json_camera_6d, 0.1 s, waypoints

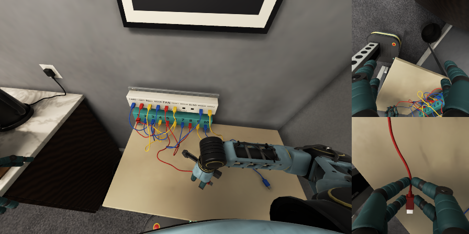R 101 237 530, 0 64 77, 56 -64 52, 0, tips 19 -7 132, 19 9 131, -19 12 131, -19 -13 131. L -475 194 390, 25 54 80, -33 -73 60, 112, tips 19 66 131, 19 -66 131, -19 -66 131, -19 66 131. Base. Camera 1445, 0 -63 -77
{"right": {"position": [0.101, 0.237, 0.530], "rotation": [-0.827, -0.431, 0.361, 0.562, -0.639, 0.525], "gripper": 0.000, "thumb": [0.019, -0.007, 0.132], "index": [0.019, 0.009, 0.131], "middle": [-0.019, 0.012, 0.131], "ring": [-0.019, -0.013, 0.131]}, "left": {"position": [-0.475, 0.194, 0.390], "rotation": [-0.911, 0.411, 0.004, -0.328, -0.734, 0.595], "gripper": 0.112, "thumb": [0.019, 0.066, 0.131], "index": [0.019, -0.066, 0.131], "middle": [-0.019, -0.066, 0.131], "ring": [-0.019, 0.066, 0.131]}, "base": [0.000, 0.000, 0.000]}

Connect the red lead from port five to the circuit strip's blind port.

{"right": {"position": [0.089, 0.187, 0.527], "rotation": [-0.995, -0.069, 0.079, 0.103, -0.772, 0.627], "gripper": 0.000, "thumb": [0.018, 0.022, 0.112], "index": [0.019, -0.030, 0.101], "middle": [-0.019, -0.027, 0.103], "ring": [-0.019, 0.025, 0.104]}, "left": {"position": [-0.474, 0.194, 0.389], "rotation": [-0.911, 0.411, 0.005, -0.328, -0.734, 0.595], "gripper": 0.112, "thumb": [0.019, 0.066, 0.131], "index": [0.019, -0.066, 0.131], "middle": [-0.019, -0.066, 0.131], "ring": [-0.019, 0.066, 0.131]}, "base": [0.000, 0.000, 0.000]}
